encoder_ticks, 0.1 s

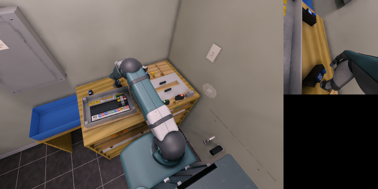R joints -5 63 76 -1 -34, 767 54 88, 19 -32 -93, 86 52 0, 36, tips 15 12 124, 15 82 125, 6 43 74. Torso joints 748. Base. Head -24 54. Camera 7 143 870, 54 -24 -81, -41 -91 0
1993,2765,2914,2033,1665,36,15,12,124,15,82,125,6,43,74,748,0,0,2048,1770,2661

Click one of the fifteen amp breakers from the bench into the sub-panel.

1992,2766,2917,2027,1666,36,15,12,124,15,82,125,6,43,74,748,0,0,2048,1771,2661
